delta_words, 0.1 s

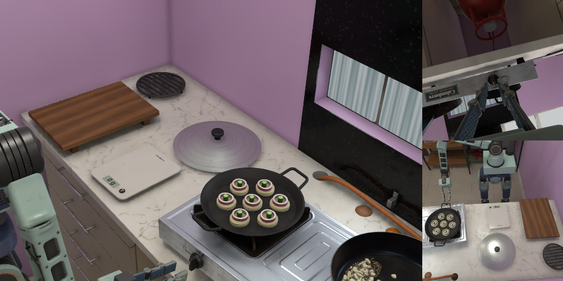R -69 1035 949, 70 24 67, -69 0 72, 28. Base. Camera 1101, 1 57 82, 100 -2 0

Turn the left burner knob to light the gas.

R right 14 down 6 away 14 B500500500
